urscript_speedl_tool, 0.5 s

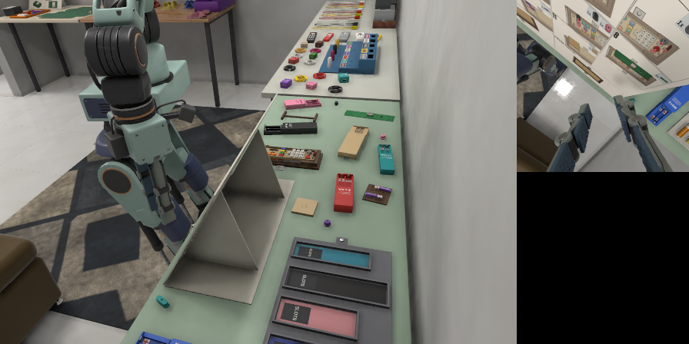R -206 417 522, 0 100 1, 64 1 -77, 38. Base. Camera 588, -3 56 83, 100 6 0

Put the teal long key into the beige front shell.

speedl(in_tool([-0.127, 0.100, 0.170, 0.00, 0.00, -0.35]), a=5)
rq_move(184)
set_base([0.000, 0.000, 0.000])
